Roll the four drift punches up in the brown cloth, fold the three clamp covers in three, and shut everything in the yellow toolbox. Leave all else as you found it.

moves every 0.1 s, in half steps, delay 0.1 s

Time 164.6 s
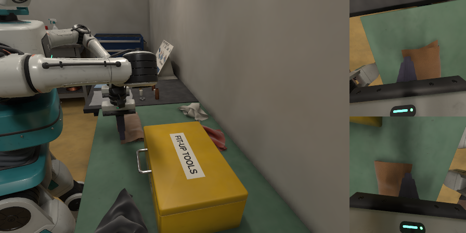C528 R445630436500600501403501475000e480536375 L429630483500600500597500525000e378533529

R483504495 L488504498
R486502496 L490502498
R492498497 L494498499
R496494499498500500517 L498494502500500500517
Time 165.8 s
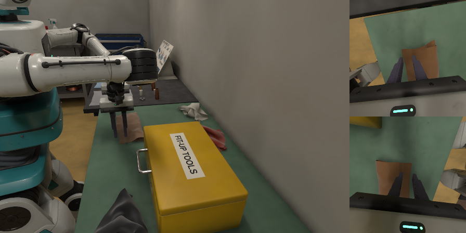C528 R444626436501600500403501475030e480534375 L430626483500600500597500525030e377532529

hold
R504502501 L500502502
R508504501 L502504502
R510506504 L504506501
R508508503 L504508501
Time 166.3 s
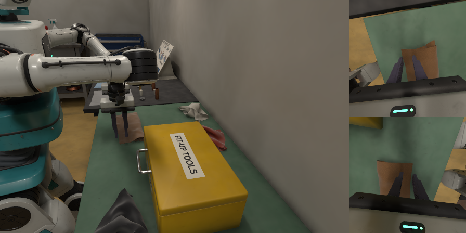C528 R445626436501600500403501475030e480534374 L430626483500600500597500525030e377532529

R506510501 L504510501
R504510501 L502512500
R502510500 L500512500
R500510500 L500510500
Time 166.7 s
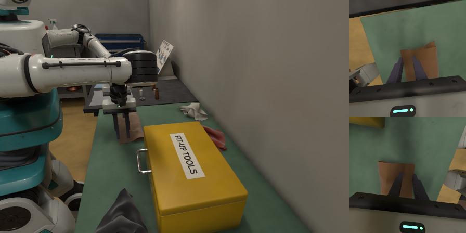C528 R447628436501600500403501475030e480535374 L431628483500600500597500525030e378533529

R500508500 L500506500
R500506500 L500506500
hold
hold
L498502500500500502500
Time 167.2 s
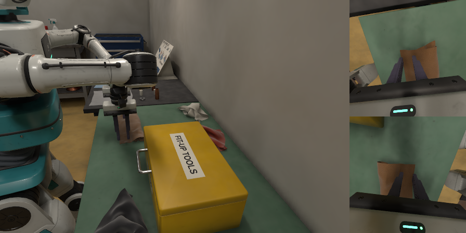C528 R447630436501600500403501475030e480536374 L431629483501600500597499525030e378534529

R500504500500500502500 L498496502
L496490501
L496484501
L498484502
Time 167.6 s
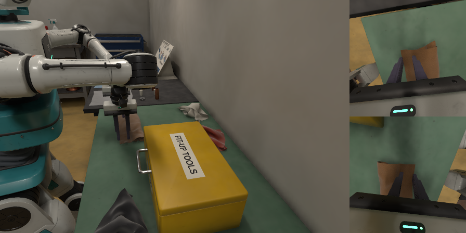C528 R447630436500600500403500475030e480536374 L430628483500600500597500525030e378533529

L498488502500502500500e498488500
L498494502500508500500
L497496504500512500500
L495496503500518500500
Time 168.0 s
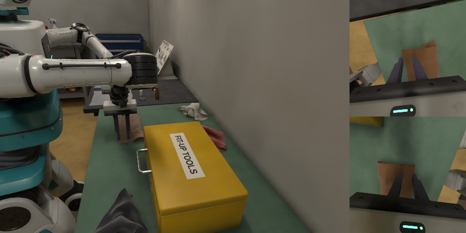C528 R447630436500600500403500475030e480536374 L430626484500600500598500521030e377531529

L495498503500524500500
L497498504500528500500
L497498504500532502500
L497498504500534502500
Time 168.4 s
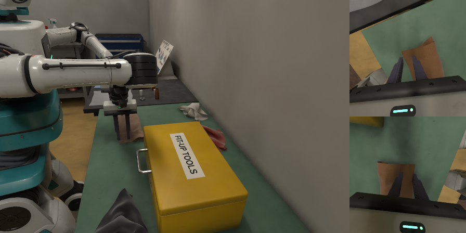C528 R447630436500600500403500475030e480536374 L429625484500600500600500502030e375531530

L499498504500536500500
L499500504500538500500
L497500504500538500500e498492500
L498500502500536500500
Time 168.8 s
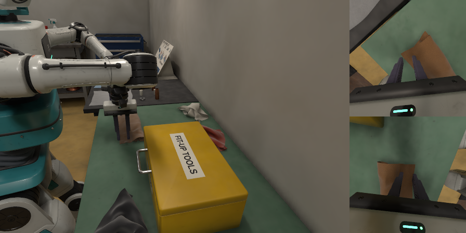C528 R447630436500600500403500475030e480536374 L428625485500600500596501473030e375531530

L500498500500534500500
L500500500500532500500
L500500502500532500500
L500502502500532500500
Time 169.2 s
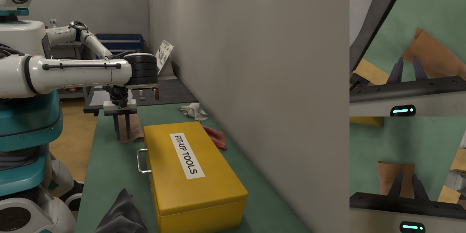C528 R447630436500600500403500475030e480537374 L428624485500600501586500449030e374530530

L500502500500532500500
L500502500500534500500
L500502500500536500500
L500504500500538500500e504492499
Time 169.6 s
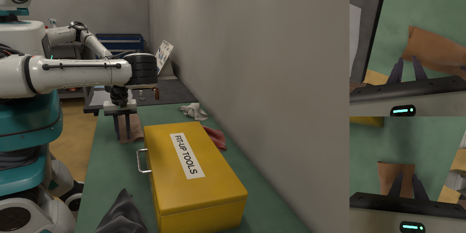C528 R447630436500600500403500475030e480537374 L428625486500600501570500428030e374530530

L500504500498538500500
L502502500500536500500
L500504500500532502500
L500504500500530500500
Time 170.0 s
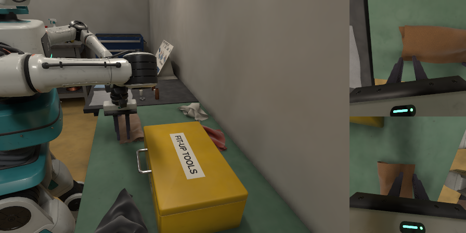C528 R447630436500600500403500475030e480536374 L428625485500600500546500411030e375529530

L500504500500528500500
L500506500500522500500
L500506500500516500500
L500506500500510500500
